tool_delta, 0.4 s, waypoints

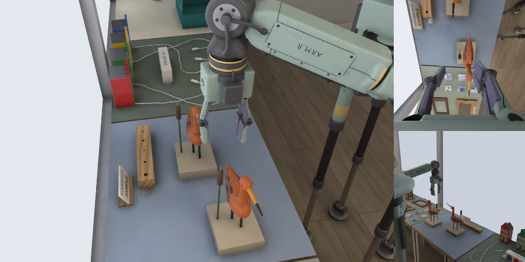R 38 454 530, -3 100 -1, 98 4 20, 60. Camera 1522, -2 65 76, 100 3 0

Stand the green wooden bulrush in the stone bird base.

done
